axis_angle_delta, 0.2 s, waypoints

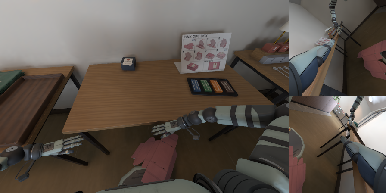R 342 -159 749, 0 23 -97, 0 97 23, 24, tips 46 87 62, 22 118 85, 3 129 86, -15 121 83. L 307 352 776, 12 -41 -90, -24 87 -43, 25, tips 47 -87 62, 23 -120 82, 3 -129 85, -15 -121 82. Base. Camera 130 -8 1361, 64 -7 -76, -11 -99 0

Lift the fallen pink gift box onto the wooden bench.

right position: 0.0 0.0 0.0; rotation: 0.94 0.33 -0.07 0.1; thumb: -0.1 0.0 0.0; index: 0.0 0.2 -0.3; middle: 0.0 0.1 -0.1; ring: 0.0 0.0 0.0
left position: -0.1 0.0 -0.1; gripper: 2.5; thumb: 0.0 0.0 0.0; index: 0.0 -0.1 -0.1; middle: 0.0 0.0 0.0; ring: 0.0 0.0 0.0
